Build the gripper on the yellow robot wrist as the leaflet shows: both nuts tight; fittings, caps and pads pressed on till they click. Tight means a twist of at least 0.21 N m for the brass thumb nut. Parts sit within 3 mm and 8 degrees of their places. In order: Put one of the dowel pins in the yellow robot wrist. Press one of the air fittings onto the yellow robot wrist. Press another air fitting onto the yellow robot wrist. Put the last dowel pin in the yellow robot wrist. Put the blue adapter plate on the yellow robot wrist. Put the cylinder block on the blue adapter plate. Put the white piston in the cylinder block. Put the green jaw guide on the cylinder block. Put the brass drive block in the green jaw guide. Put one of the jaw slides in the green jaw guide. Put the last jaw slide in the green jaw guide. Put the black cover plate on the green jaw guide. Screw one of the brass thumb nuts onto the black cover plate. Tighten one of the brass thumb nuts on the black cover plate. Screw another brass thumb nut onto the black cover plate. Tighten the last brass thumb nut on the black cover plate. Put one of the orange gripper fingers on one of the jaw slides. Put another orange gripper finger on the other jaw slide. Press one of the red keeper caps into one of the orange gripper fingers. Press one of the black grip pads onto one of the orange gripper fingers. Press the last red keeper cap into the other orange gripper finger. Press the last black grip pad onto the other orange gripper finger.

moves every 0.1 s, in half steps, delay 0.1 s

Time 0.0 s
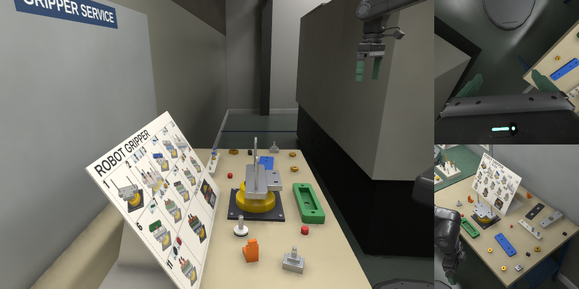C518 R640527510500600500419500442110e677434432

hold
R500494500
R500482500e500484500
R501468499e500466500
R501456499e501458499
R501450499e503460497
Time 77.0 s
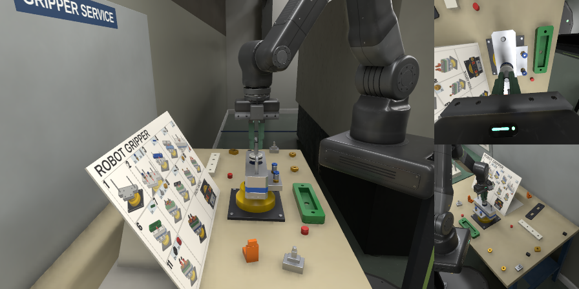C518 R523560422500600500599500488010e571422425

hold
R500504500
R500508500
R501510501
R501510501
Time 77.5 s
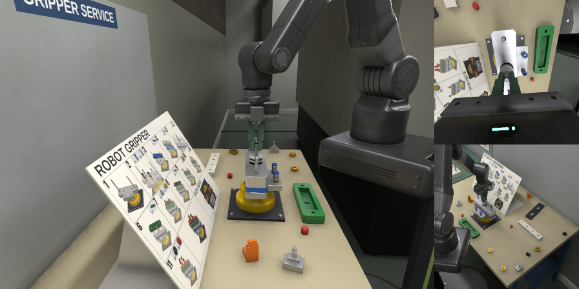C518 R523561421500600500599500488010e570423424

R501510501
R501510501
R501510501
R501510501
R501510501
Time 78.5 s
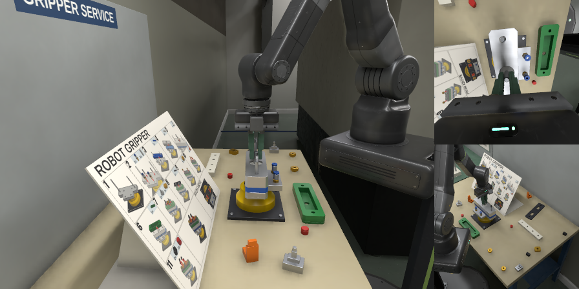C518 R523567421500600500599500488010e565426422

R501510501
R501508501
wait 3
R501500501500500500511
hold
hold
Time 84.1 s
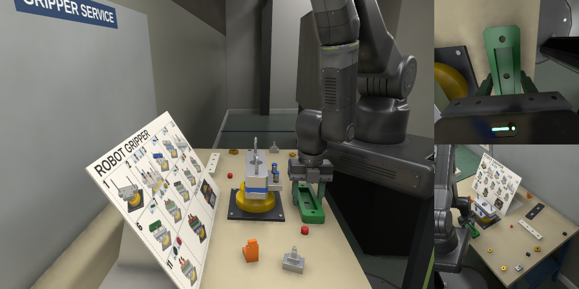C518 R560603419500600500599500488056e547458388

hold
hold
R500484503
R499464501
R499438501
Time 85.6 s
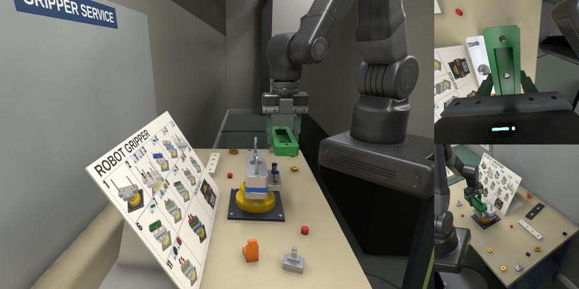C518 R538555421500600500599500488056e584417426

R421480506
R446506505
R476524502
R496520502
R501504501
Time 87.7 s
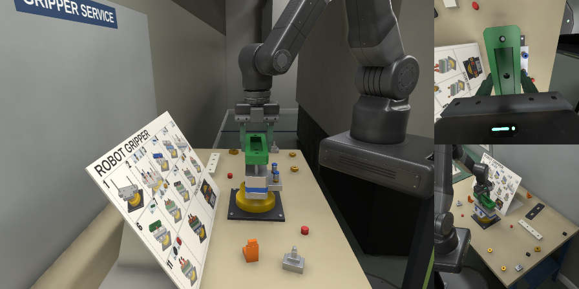C518 R523562421500600500599500488056e569423424

R501506501
R501508501
R501508501
R501508501
R501506501
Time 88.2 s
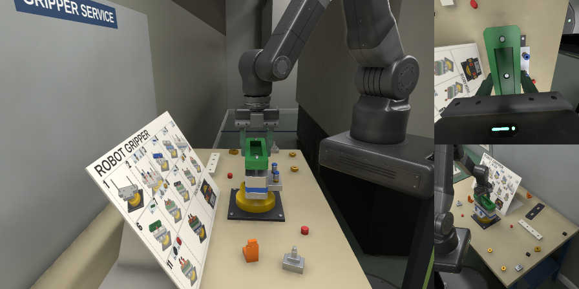C518 R523565421500600500599500488056e567425423

R501506501
R501508501
R501508501
R501508501
R501506501
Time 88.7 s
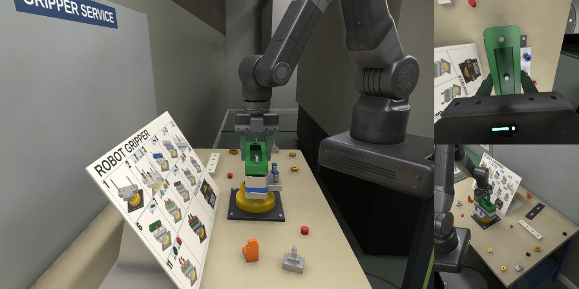C518 R523568421500600500599500488056e564427422

R501502501
hold
hold
R501496501
hold
hold
hold
R501500501500500500510
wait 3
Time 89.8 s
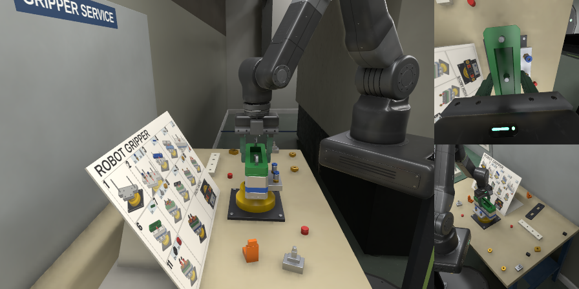C518 R523570421500600500599500488056e563427421

hold
hold
R501494501
R501480501
R501464501
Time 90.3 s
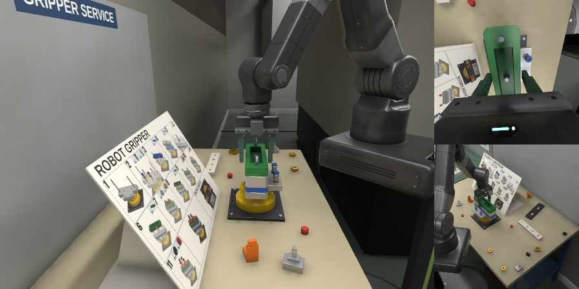C518 R523569421500600501599500488066e563427421

R502444504
R501434517499502499500
R499436548499508499500
R496450575500512500488
R493480592500514500500
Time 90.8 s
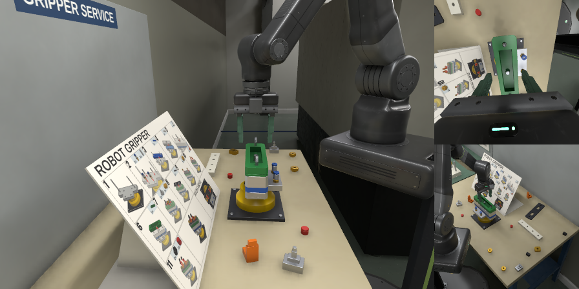C518 R523555426500600500599500485066e575420429

R491508601500516500500
R492528602501518501500
R494538601501518501500
R495542599501518499500
R493544598503518500500
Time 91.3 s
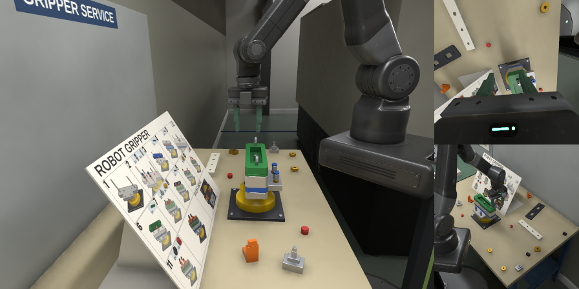C518 R521557453500600499595500470054e570421441

R495544596501518501500
R495544596501518501500
R493544598501518501500
R493544598503520500500
R495544596503520500500
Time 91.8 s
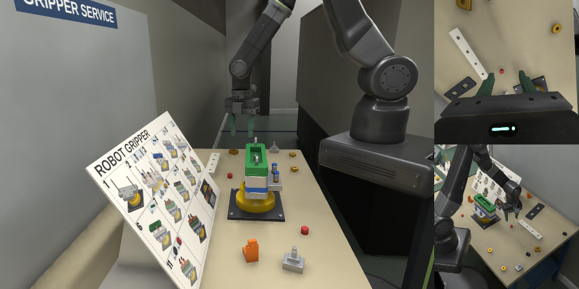C518 R518569480500600499589500454054e556429457

R495544596501518501500
R495544596500518500500
R495544596500518500500
R493544595501516501500
R495544591501516501500
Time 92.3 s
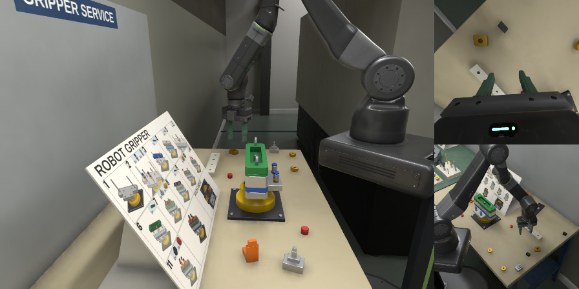C518 R516582507500600499579499438054e547441476

R496548586503514500500
R497550574503512500500
R499546548501508501500
R499534524501504501500
R500516508
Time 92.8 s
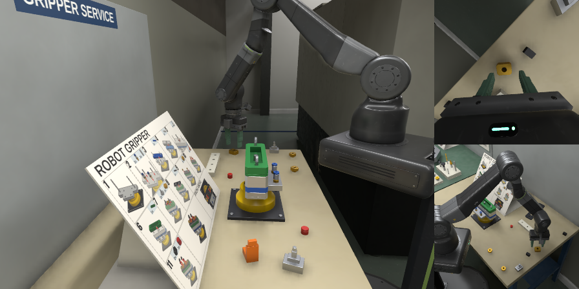C518 R515595528500600500571500429054e542456492

hold
hold
hold
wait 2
R503498497
hold
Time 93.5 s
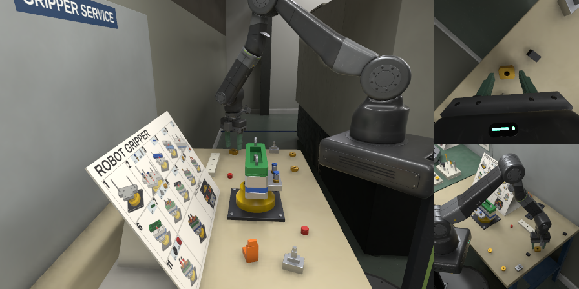C518 R515597529500600500570500429054e541458493

hold
R501508501500502500500
R501520501
R500524500
R501522499
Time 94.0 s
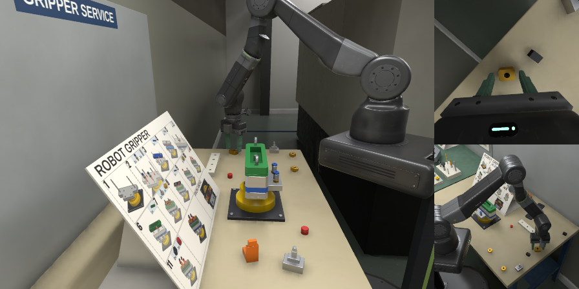C518 R514600529500600500570500428054e541459493

R504512498
hold
hold
R501498499500500500460
R500498500500500500460
R500498500500500500460
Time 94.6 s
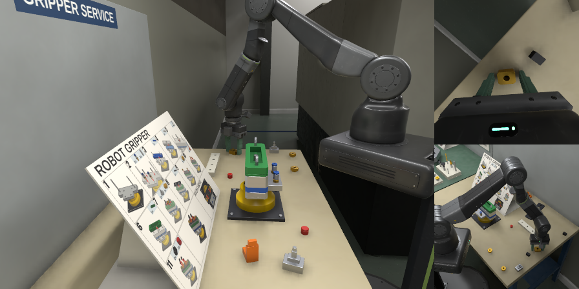C518 R515603529500600500570500428054e539462494

R503500500
R503500500500500500460
R503500500499500501490
R503500500499500501490
R503500500500500500490
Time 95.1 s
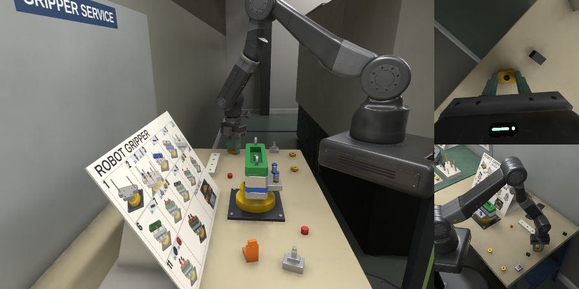C518 R514603529500600500570500428038e539462494

hold
hold
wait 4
R503484497
R503466494500502500500
R504444479500506500500
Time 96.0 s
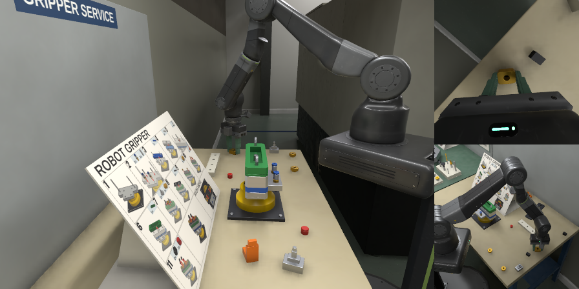C518 R515602529500600500570500428038e540461494

R504430460500510500500
R506426440500514500500
R507432425500518500500
R507440416500520500500
R508446412500522500500
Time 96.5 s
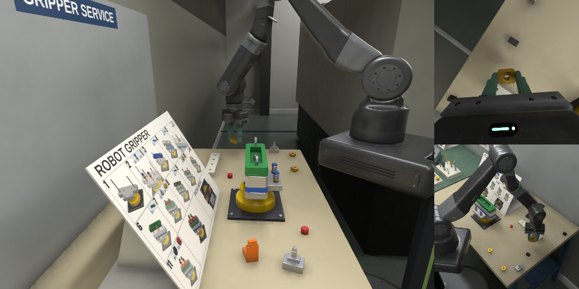C518 R516584516500600500561500421038e546445482

R510452408500522500500
R509456405497522500500
R509458405497524500500
R509458405500524500500
R509458405500524500500
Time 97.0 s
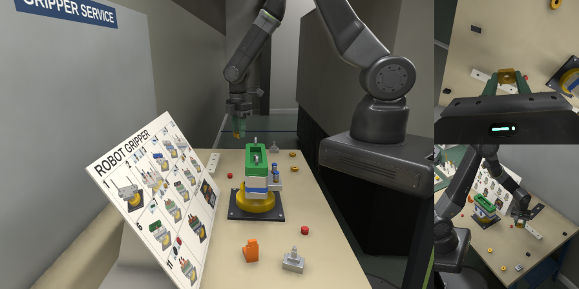C518 R517572491500600500543500409038e554432463

R511458406497524500500
R511458406497524500500
R508458406500524500500
R508458404500524500500
R508458404497524500500
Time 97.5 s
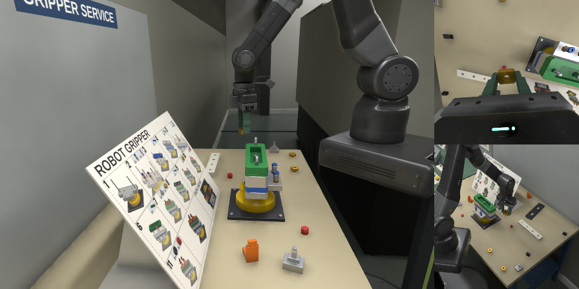C518 R520560464500600501520501402038e565423446

R509462405497524500500
R509466405500522500500
R508476401500520500500
R508488401497520500500
R507516413497518500500
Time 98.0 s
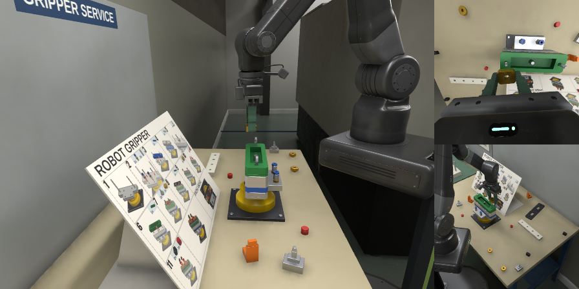C518 R522551437500600501498501400038e577418434

R505540431497514500500
R503546459
R501540484
R501524499
hold
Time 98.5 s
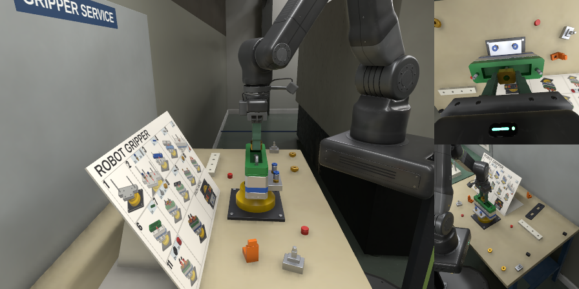C518 R523560421500600500488500401038e571422425

hold
hold
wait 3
R500500503
hold
hold
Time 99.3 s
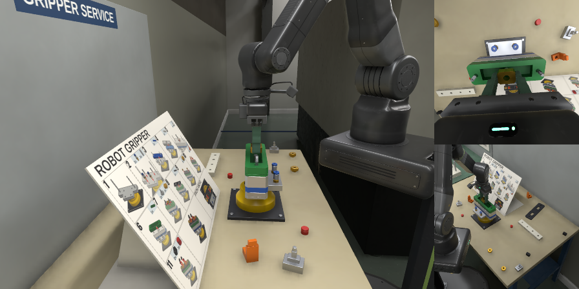C518 R523561422500600500488500401038e570423425

hold
R501502501
R503506500
R503508500
R501508501
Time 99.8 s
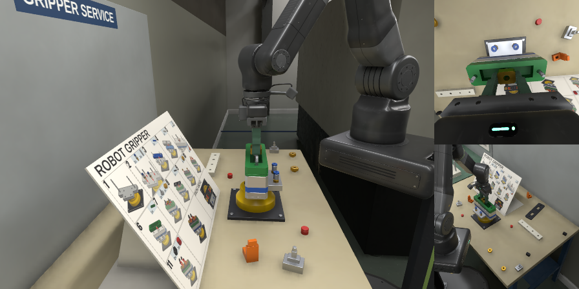C518 R523562421500600500488500401038e569423424

R501510501
R501510501
R501510501
R501510501
R501510501
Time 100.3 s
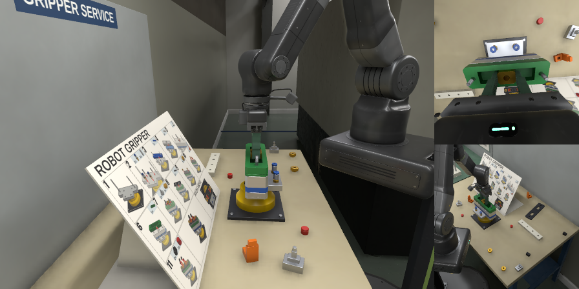C518 R523565422500600500488500401038e567425423

R501508501
R501508501
R501506501
hold
R501500501
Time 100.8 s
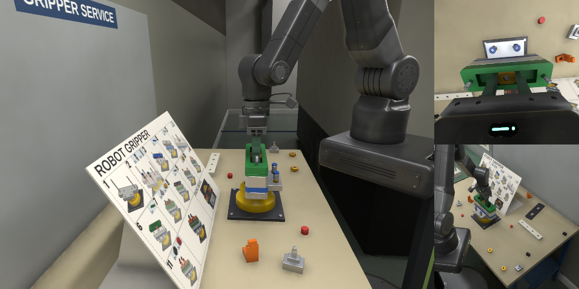C518 R523568422500600500488500401038e565426422

hold
R501500501500500500510
R501500501500500500507
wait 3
R501490501
R501472501
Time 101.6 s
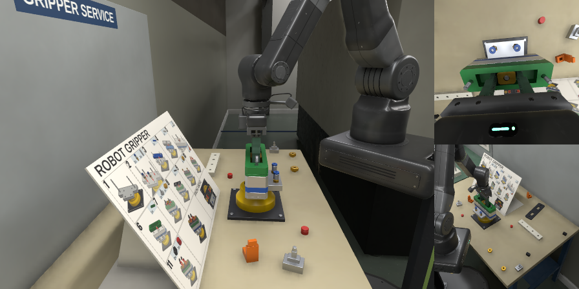C518 R523568422500600500488500401045e564426422

R503448494500502500500
R505428480500504500500
R511434453500506500500
R516456422500508500489
R518486405500510500500
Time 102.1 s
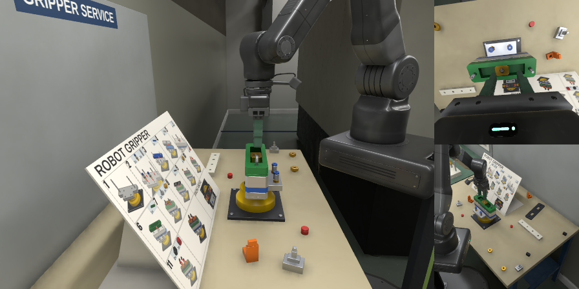C518 R524554416500600500485500401045e577420425

R518512399500512500500
R519530400500514500500
R521540402499514499500
R519548406497514500500
R518554407497514500500
